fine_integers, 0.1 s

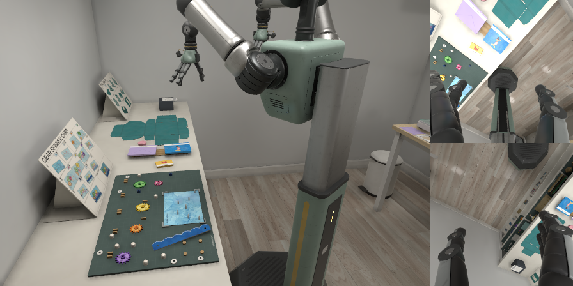R 558 -407 486, 0 0 -100, 0 100 0, 126, tips 0 -75 145, 23 74 147, 0 74 147, -23 74 147. L 589 84 412, 0 0 -100, 3 -100 0, 124, tips 0 72 145, 23 -102 130, 0 -70 147, -23 -102 130. Base. Camera -521 987 744, 65 -63 -42, -69 -72 1
55765,-40653,48623,0,-31386,-48,12610,0,-7532,14509,2303,7364,14673,0,7365,14673,-2303,7365,14673,58866,8386,41214,-31370,-488,26,12429,0,7206,14531,2303,-10223,12958,0,-6993,14687,-2303,-10223,12958,0,0,0

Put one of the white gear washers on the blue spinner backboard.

55747,-40575,48672,-1,-31400,-16,12610,0,-7528,14510,2303,7360,14675,0,7360,14675,-2303,7360,14675,55940,11263,39188,-31319,-1548,50,10678,0,6198,14530,2303,-10259,12933,0,-6036,14686,-2303,-10259,12933,-10,8,-2
